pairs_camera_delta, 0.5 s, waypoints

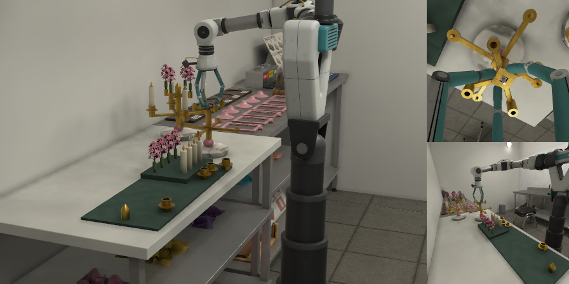R -22 -141 2558, 2 95 31, 31 -30 90, 24, tips 0 -10 198, 20 11 199, -20 11 199. Base. Camera 728, 0 -97 -26

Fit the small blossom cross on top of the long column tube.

position x=+0 y=+2 z=+1 rotation rx=+0.0 ry=-0.3 rz=-0.1 grip=+7 thumb thumb_x=+0 thumb_y=-4 thumb_z=+1 index index_x=+3 index_y=+2 index_z=+0 middle middle_x=-4 middle_y=+2 middle_z=+0 | base forward=+0 left=+0 turn_left=+0.0
